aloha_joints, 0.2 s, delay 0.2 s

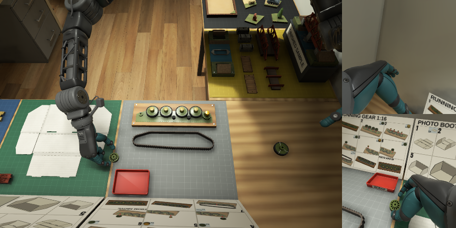R joints 48 55 -57 67 91 -38 9, 659 -399 31, 3 43 -90, 100 -9 -1, 27, tips 15 18 124, 15 76 125, 6 44 74, -10 40 66. L joints 57 21 -29 90 15 -72 86, 750 165 371, 59 -51 -63, -73 -67 -15, 96, tips 15 12 123, 21 -106 124, 4 -106 125, -13 -107 122. Torso joints 496. Base. Camera 926 -165 748, -52 -3 -86, -2 100 -2
[0.989, 0.373, -0.514, 1.578, 0.255, -1.263, 1.496, 1.00, 0.015, 0.012, 0.123, 0.021, -0.106, 0.124, 0.004, -0.106, 0.125, -0.013, -0.107, 0.122, 0.843, 0.966, -1.003, 1.169, 1.589, -0.662, 0.161, 0.28, 0.015, 0.018, 0.124, 0.015, 0.076, 0.125, 0.006, 0.044, 0.074, -0.010, 0.040, 0.066, 0.496, 0.000, 0.000, 0.000]

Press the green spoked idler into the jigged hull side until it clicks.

[0.989, 0.373, -0.514, 1.578, 0.255, -1.263, 1.496, 1.00, 0.015, 0.012, 0.123, 0.021, -0.106, 0.124, 0.004, -0.106, 0.125, -0.013, -0.107, 0.122, 0.834, 0.950, -1.006, 1.157, 1.583, -0.648, 0.157, 0.28, 0.015, 0.018, 0.125, 0.015, 0.075, 0.126, 0.006, 0.044, 0.075, -0.010, 0.040, 0.067, 0.496, 0.000, 0.000, 0.000]
